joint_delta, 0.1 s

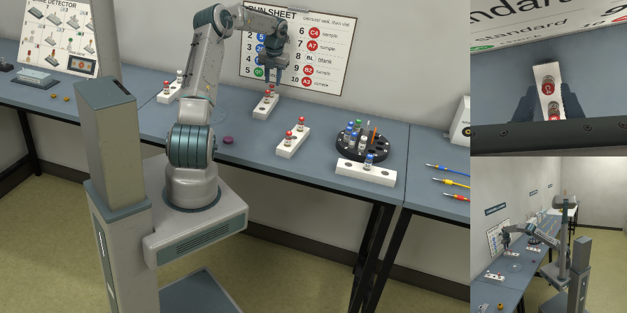R joints -52 51 -38 68 33 63 -15, 623 352 946, 12 7 -99, 48 -88 0, 35. Torso joints 485. Base. Camera -390 -806 1651, 49 66 -57, 82 -56 5

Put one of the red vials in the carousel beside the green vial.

R495518496517520474485500 B500500500
